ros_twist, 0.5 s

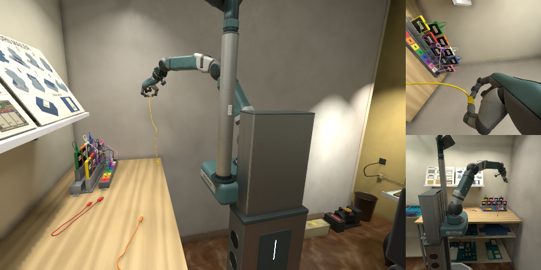R 620 385 477, 56 -16 -81, 28 96 0, 4, tips 18 34 107, 24 59 108, 7 45 62. Base. Camera -670 444 501, 93 -29 -20, -29 -96 3

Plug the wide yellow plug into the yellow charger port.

twist: {linear: {x: 0.021, y: -0.062, z: 0.001}, angular: {x: -0.01, y: 0.00, z: -0.09}}
gripper: {position: 0.000}
thumb: {thumb_x: 0.000, thumb_y: 0.000, thumb_z: 0.000}
index: {index_x: 0.000, index_y: -0.002, index_z: -0.003}
middle: {middle_x: 0.000, middle_y: 0.000, middle_z: 0.000}
cmd_vel: {linear: {x: 0.000, y: 0.000}, angular: {z: 0.000}}
